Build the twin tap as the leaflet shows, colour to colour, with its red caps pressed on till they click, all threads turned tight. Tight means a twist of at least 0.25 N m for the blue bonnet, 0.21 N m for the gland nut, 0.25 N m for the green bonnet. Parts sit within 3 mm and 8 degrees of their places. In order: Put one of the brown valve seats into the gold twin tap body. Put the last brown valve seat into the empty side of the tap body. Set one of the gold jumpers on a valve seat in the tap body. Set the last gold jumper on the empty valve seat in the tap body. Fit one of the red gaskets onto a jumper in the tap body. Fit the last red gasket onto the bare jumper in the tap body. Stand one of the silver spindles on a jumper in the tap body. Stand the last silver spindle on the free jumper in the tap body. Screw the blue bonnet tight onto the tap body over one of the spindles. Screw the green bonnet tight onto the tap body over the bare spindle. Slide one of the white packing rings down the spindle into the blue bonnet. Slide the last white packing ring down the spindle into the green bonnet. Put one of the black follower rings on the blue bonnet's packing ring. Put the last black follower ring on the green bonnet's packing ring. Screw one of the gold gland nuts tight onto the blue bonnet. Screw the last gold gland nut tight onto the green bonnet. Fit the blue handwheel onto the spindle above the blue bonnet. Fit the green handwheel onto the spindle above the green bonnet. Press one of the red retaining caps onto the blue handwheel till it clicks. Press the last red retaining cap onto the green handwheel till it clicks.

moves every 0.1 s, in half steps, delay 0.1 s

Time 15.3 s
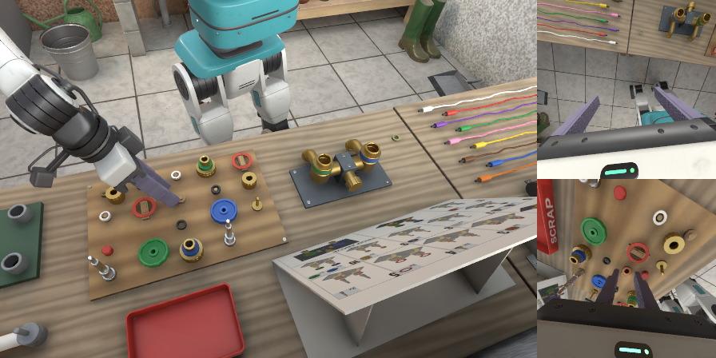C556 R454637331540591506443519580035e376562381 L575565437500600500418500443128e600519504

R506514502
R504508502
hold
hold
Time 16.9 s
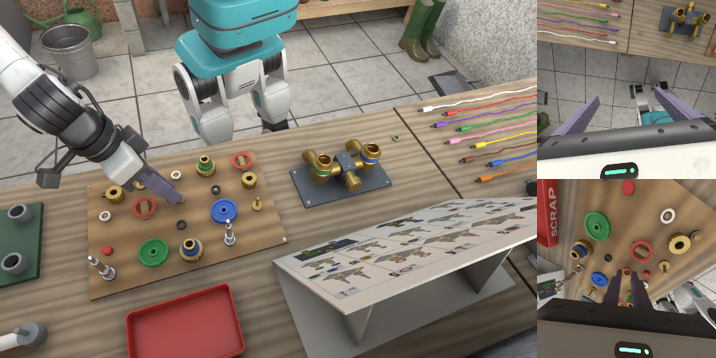C556 R456635331539592507438521575021e378561379 L574565437500600500418500443128e600519504

R565454516492468510500
R574460519493466508500
R577466518493464508500
R579470519490464509500
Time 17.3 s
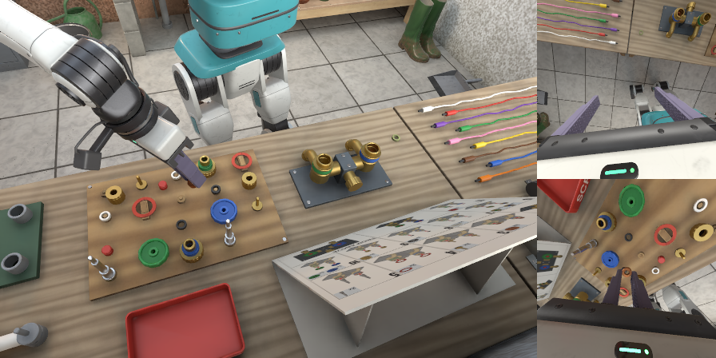C556 R469625335530595510421519558021e387555370 L575565437500600500418500443128e600519504

R580472520490466509500
R580474520491466507500e582458464
R580474520493466508500
R581476518491466507500
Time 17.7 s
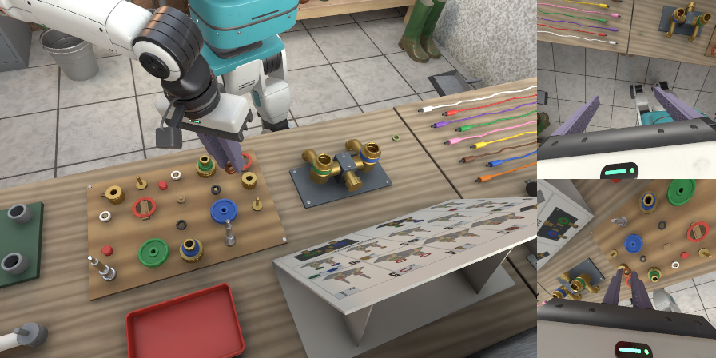C556 R487619339521597510407517533021e403547361 L575565437500600500418500443128e600519504

R581478518490466509500
R581480518490466509500
R581478518491464507500
R581480518491464507500
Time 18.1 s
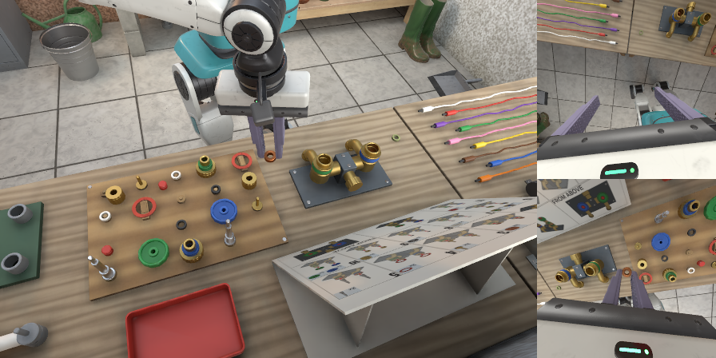C556 R504614343512599508401511507021e424540356 L575565437500600500418500443128e600519504

R581484518490466509500e604480505
R578492516490468509500e599486510
R568500515493472506500e586496511
R550508510494478504500
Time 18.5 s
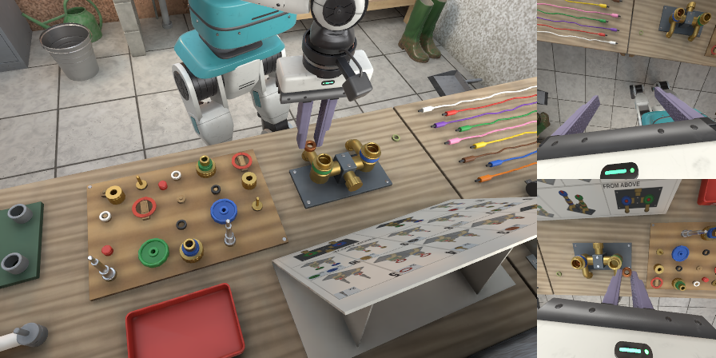C556 R522610347503600503402504480021e446536357 L575565437500600500418500443128e600519504

R528516505495486502500
R512516503497492501500
hold
hold
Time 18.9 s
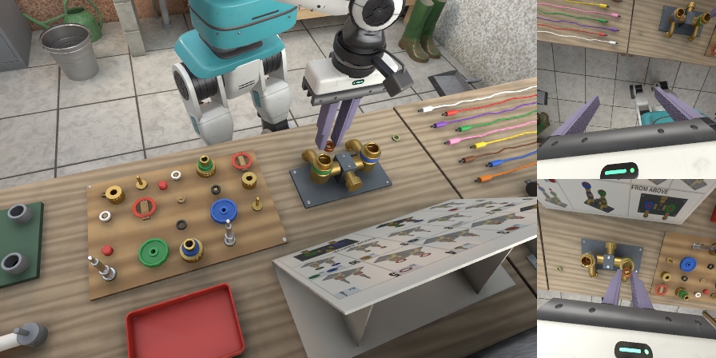C556 R529613348500600500405500468021e455537358 L575565437500600500418500443128e600519504

hold
R500512500
R499526497
R499532497
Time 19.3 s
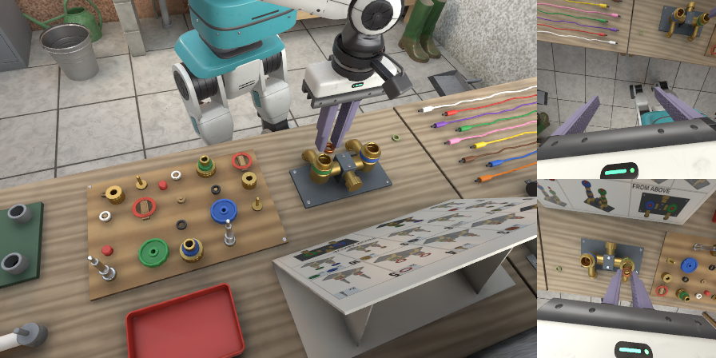C556 R529615348500600500405500468021e455538358 L575565437500600500418500443128e600519504

R500528500
R499522502
R500518500
R500514500
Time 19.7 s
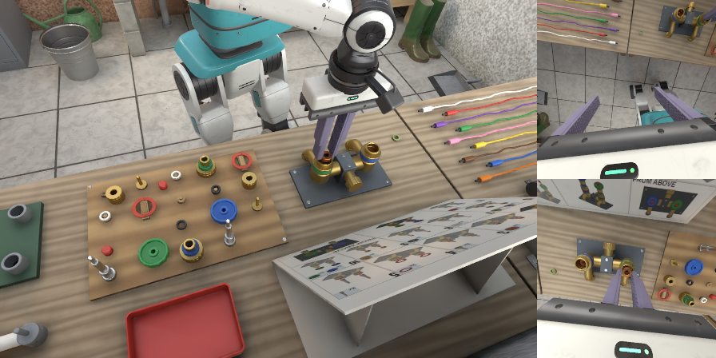C556 R529621348500600500405500468021e455541357 L575565437500600500418500443128e600519504

R500510500
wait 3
R500500500500500500511
hold
hold
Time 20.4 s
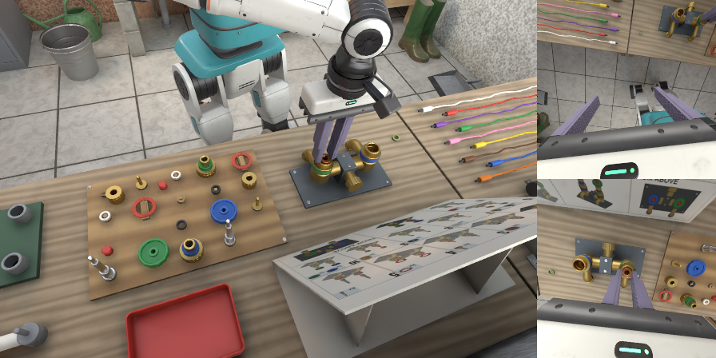C556 R529622348500600500405500468021e456542357 L575565437500600500418500443128e600519504

hold
hold
hold
R496492498
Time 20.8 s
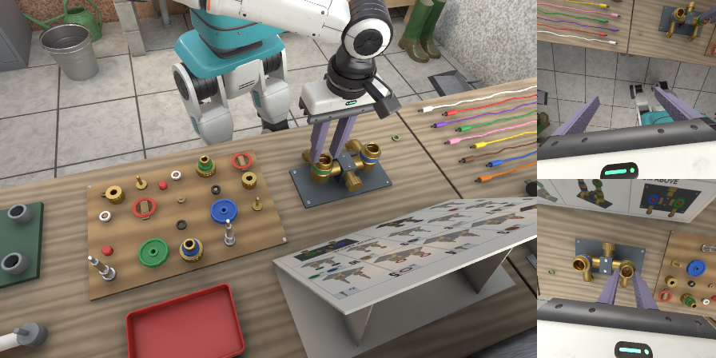C556 R529622348500600500405500468032e456542357 L575565437500600500418500443128e600519504

R493482495
R483478489
R465484479
R445496467
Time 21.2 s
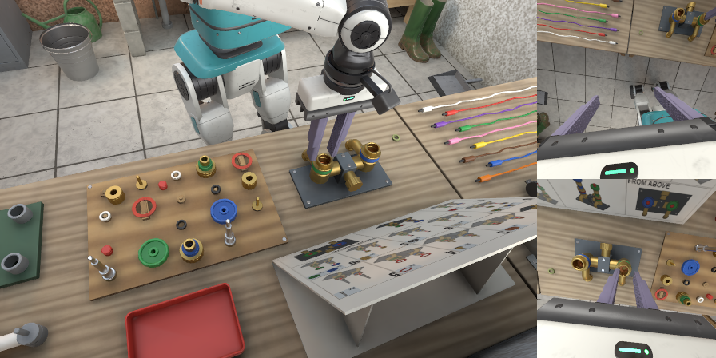C556 R526619346500600500405500468032e454541357 L575565437500600500418500443128e600519504

R427508457e437502490
R416516451e430506491
R415522450e429512493
R422530453e437516496
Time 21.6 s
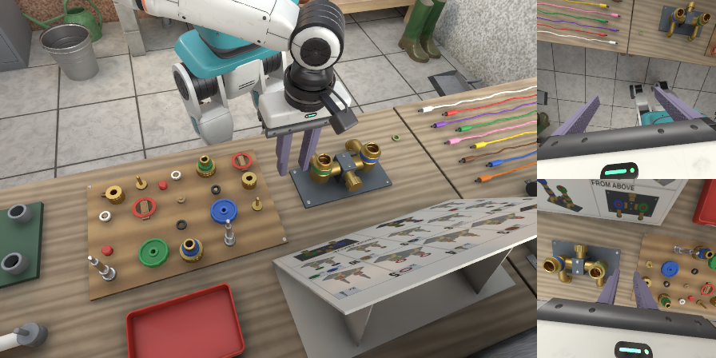C556 R510621337501600500405501468032e440541355 L575565437500600500418500443128e600519504

R434536460
R455536473
R476532486
R490522494
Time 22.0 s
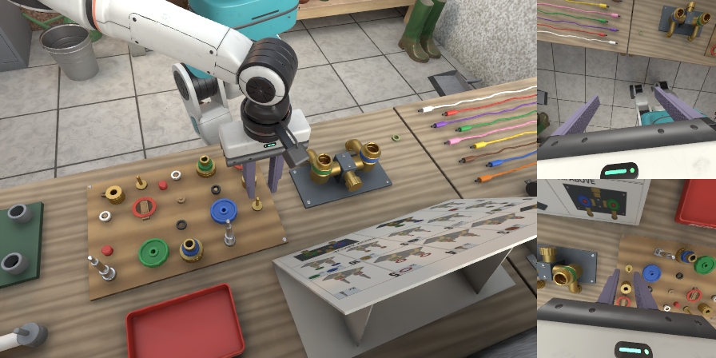C556 R498628329501600500405501468032e429545354 L574565437500600500418500443128e600519504

hold
hold
hold
hold
R500510500
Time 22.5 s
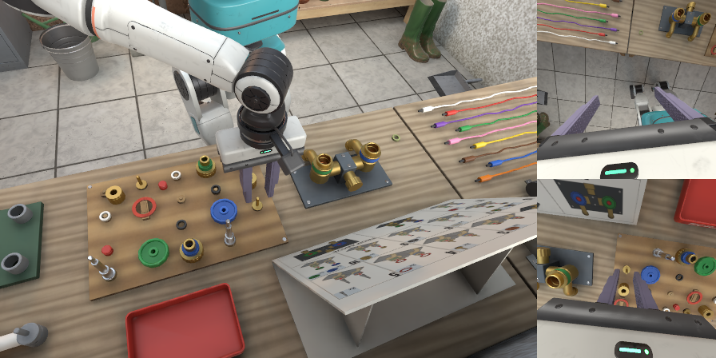C556 R497630329500600500405500468032e428546354 L575565437500600500418500443128e600519504

R500520500
R500526500
R500526500
R500520500
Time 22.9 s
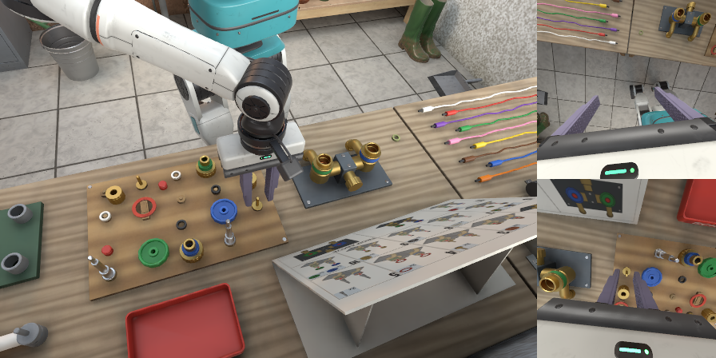C556 R497634329500600500405500468032e428548354 L575565437500600500418500443128e600519504

R500512500
R500506500
hold
hold
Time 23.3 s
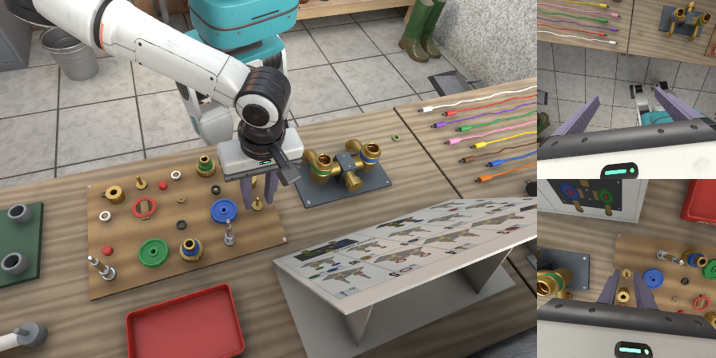C556 R497637329500600500405500468032e429549353 L575565437500600500418500443128e600519504

R500500500500500500468
hold
hold
hold
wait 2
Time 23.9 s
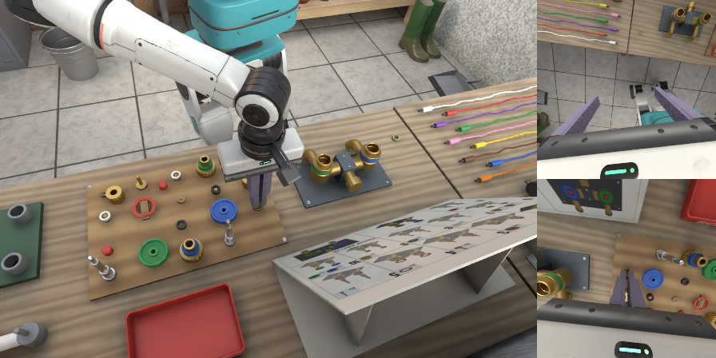C556 R497637329500600500405500468005e429549353 L575565437500600500418500443128e600519504

R500496500
R502482501
R506464502
R516448509
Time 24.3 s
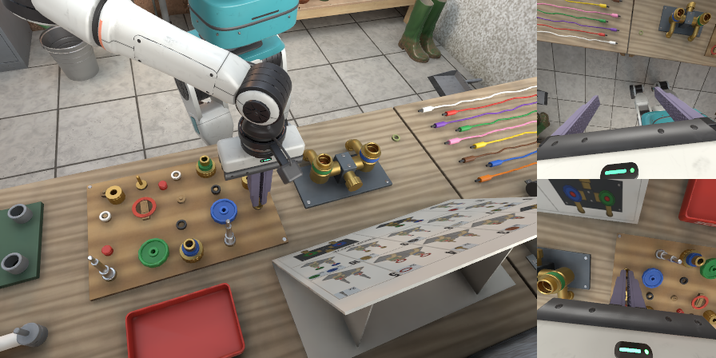C556 R497634329500600500405500468005e429549353 L575565437500600500418500443128e600519504

R531438515e524466505
R549440522
R562444528
R575450533
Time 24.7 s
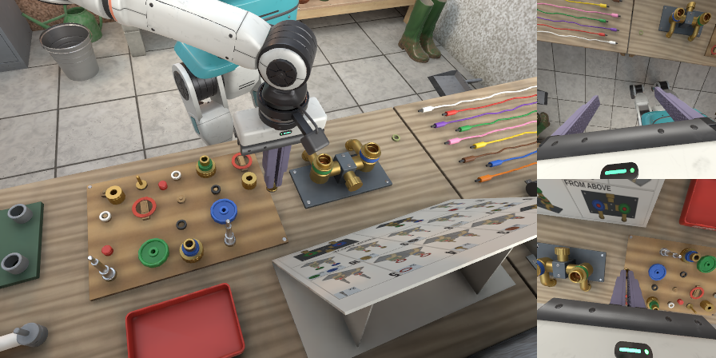C556 R506622333500600500405500468005e433543354 L575565437500600500418500443128e600519504

R583458536
R587466540
R589470541
R590476539
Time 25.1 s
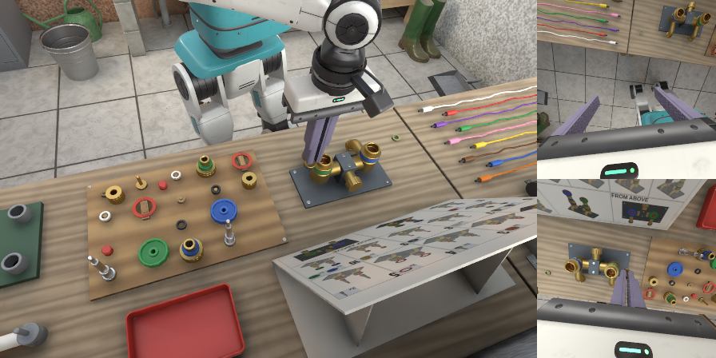C556 R524613341500600500405500468005e448539356 L575565437500600500418500443128e600519504

R592480540e587492529
R591484541
R590484539
R577492534
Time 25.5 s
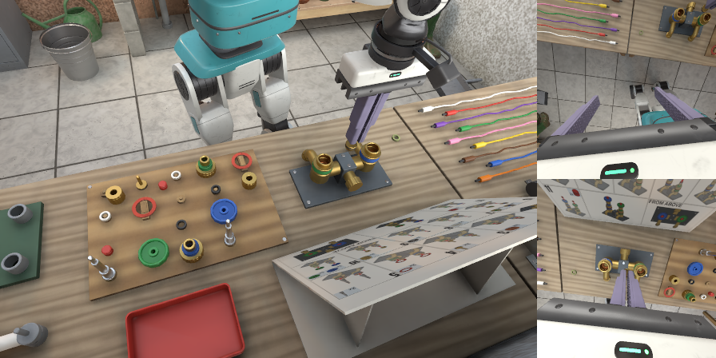C556 R543609350500600500405500469005e468538363 L575565437500600500418500443128e600519504

R562498528
R540506518
R522510509
R510508502
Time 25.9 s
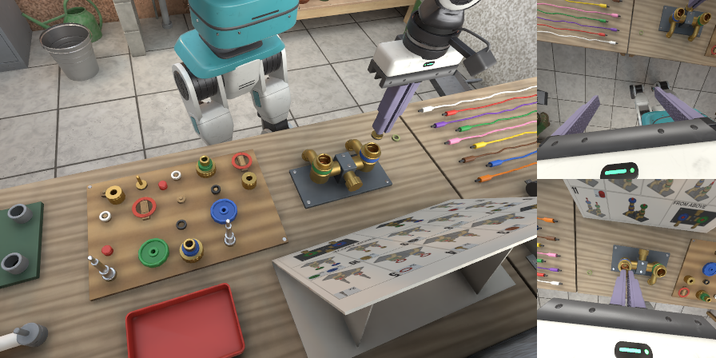C556 R555609355500600500405500469005e481540370 L575565437500600500418500443128e600519504

hold
hold
hold
R498512499
R500524500
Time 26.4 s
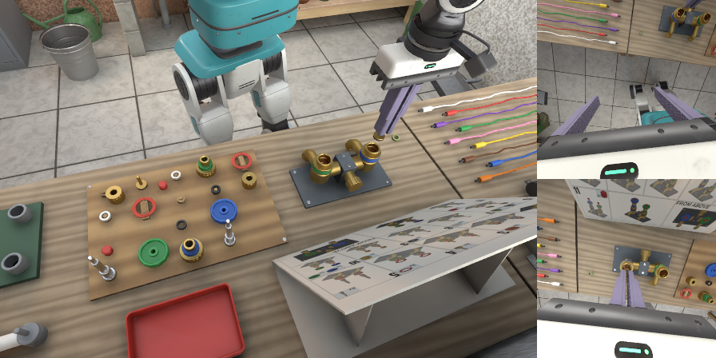C556 R556609355500600500405500468005e482541370 L575565437500600500418500443128e600519504

R500532500
R500530500
R498524499
R500518500
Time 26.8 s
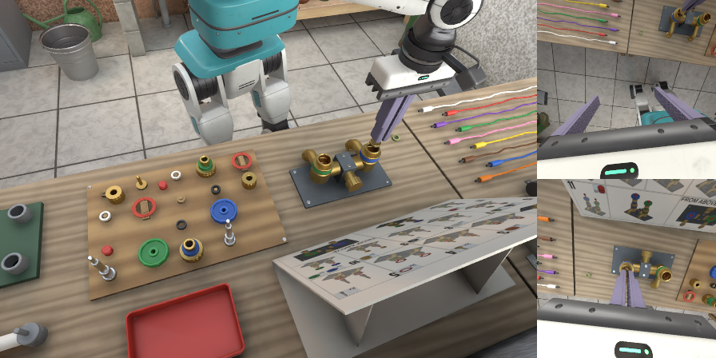C556 R556615355500600500405500468005e482544369 L575565437500600500418500443128e600519504

R500518500
R500520500
R500520500
R500518500
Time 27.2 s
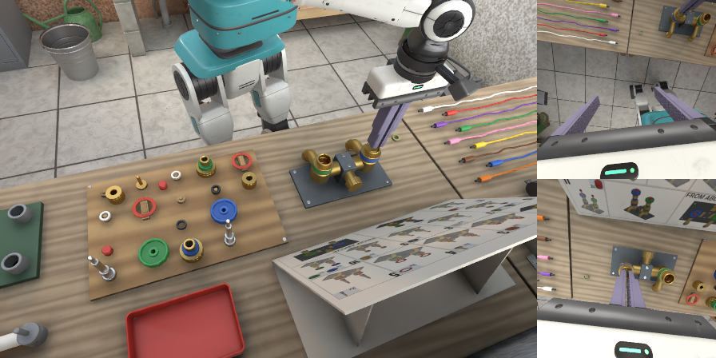C556 R556620355500600500405500468005e482546369 L575565437500600500418500443128e600519504

R500512500
hold
hold
R500500500500500500517
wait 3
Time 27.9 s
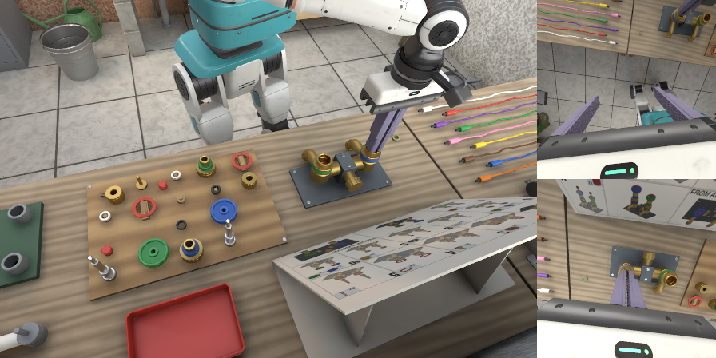C556 R556622355500600500405500469005e482547368 L575565437500600500418500443128e600519504

hold
hold
R500496500
R497482501
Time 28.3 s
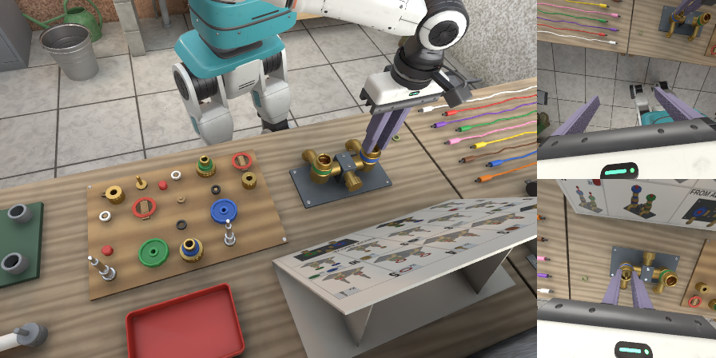C556 R556622355500600500405500469022e482547368 L575565437500600500418500443128e600519504

R492464499
R474458496
R455458495e456464480
R432466492e433460473
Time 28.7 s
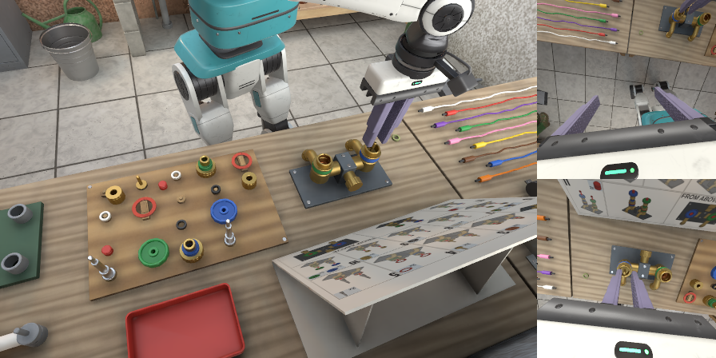C556 R553616355500600500405500468022e479543367 L575565437500600500418500443128e600519504

R414476489
R399488487
R394498485
R394504485
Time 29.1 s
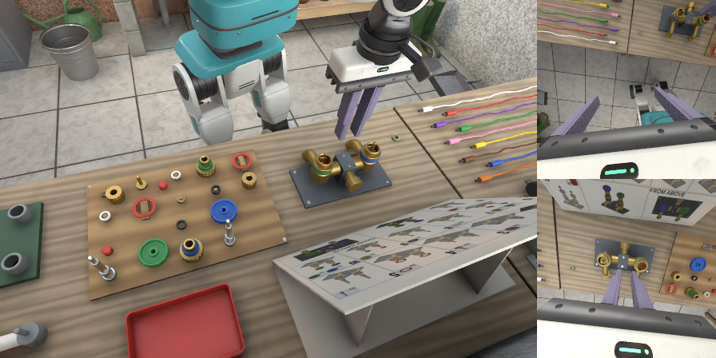C556 R536610352501600500405501468022e461536360 L575565437500600500418500443128e600519504

R394508485
R391512486e400498492
R391516486
R394516485
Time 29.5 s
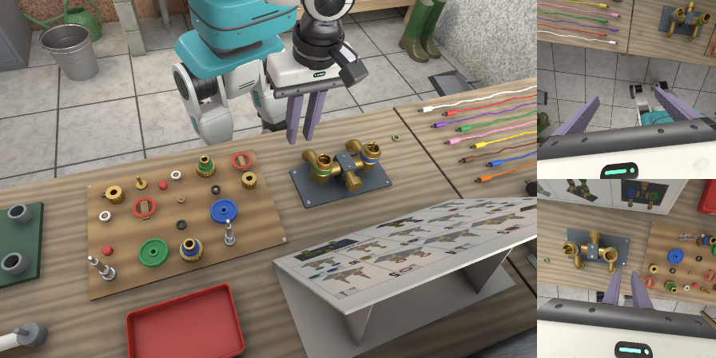C556 R512612349501600500405501468022e437535357 L575565437500600500418500443128e600519504

R394518485
R396520486
R396522486
R394522485e409528528
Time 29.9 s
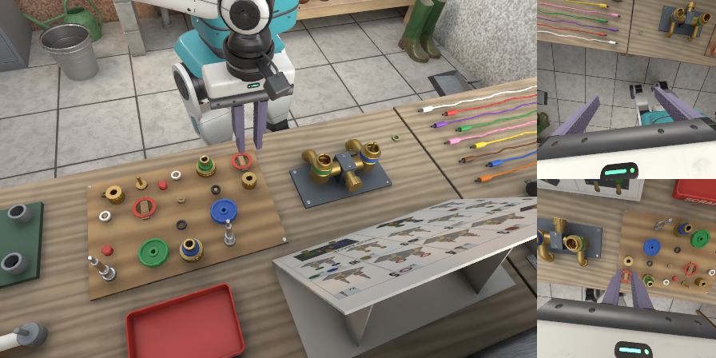C556 R489616346501600500405501468022e415540358 L575565437500600500418500443128e600519504

R393522487
R395522487
R396524486
R396524486
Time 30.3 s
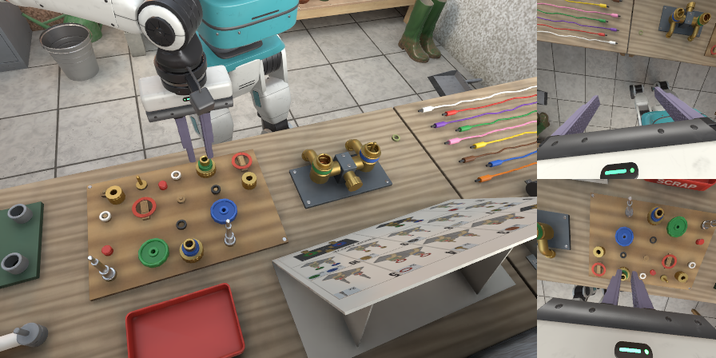C556 R466621343501600500405501469022e394548366 L575565437500600500418500443128e600519504

R398522486
R408524488
R420524489
R445524493
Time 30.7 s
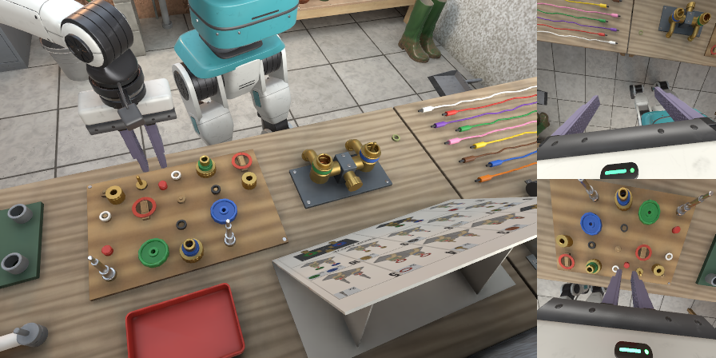C556 R445626341501600500405501468022e379559378 L574565437500600500418500443128e600519504

R470522494
R488514497
R498504499499500502500
hold
